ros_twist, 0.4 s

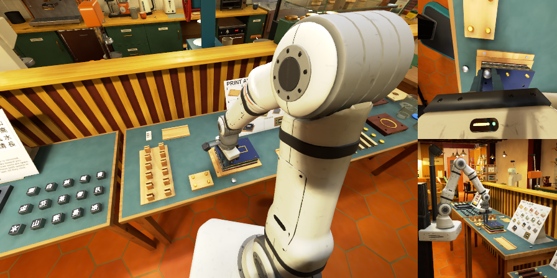R 401 153 64, 0 0 -100, 81 58 0, 19. Base. Head 9 49. Camera 1 162 667, 65 10 -75, 16 -99 0

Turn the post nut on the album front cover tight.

twist: {linear: {x: 0.000, y: -0.001, z: 0.000}, angular: {x: 0.00, y: 0.00, z: -2.23}}
gripper: {position: 0.000}
cmd_vel: {linear: {x: 0.000, y: 0.000}, angular: {z: 0.000}}
head: {pan: 0.00, tilt: 0.00}
